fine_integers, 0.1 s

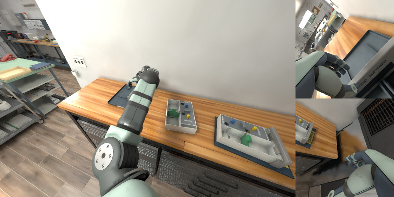R 445 -285 1457, 0 1 -100, 100 0 0, 81, tips 13 -10 103, 18 89 104, 3 90 105, -11 90 102. L 340 731 1128, -8 7 -99, 66 -74 -11, 33, tips 13 -17 104, 18 -62 105, 3 -63 105, -10 -63 102. Base. Head 60 40. Camera 96 76 1585, 38 66 -64, 87 -50 0
44518,-28476,145661,-22193,-22166,-41,8060,1260,-1040,10328,1772,8899,10427,334,8962,10528,-1051,8990,10218,34033,73112,112778,-28479,-10805,727,3309,1265,-1653,10412,1766,-6187,10506,311,-6257,10520,-1034,-6270,10206,0,0,0,10496,6973

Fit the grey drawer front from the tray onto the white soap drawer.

44536,-28477,145659,-22193,-22167,-53,8060,1251,-1032,10330,1776,8897,10428,329,8961,10529,-1056,8988,10219,34216,73112,112667,-28481,-10807,732,3299,1278,-1626,10415,1763,-6176,10514,314,-6263,10516,-1037,-6313,10202,-4,-2,3,10496,6973
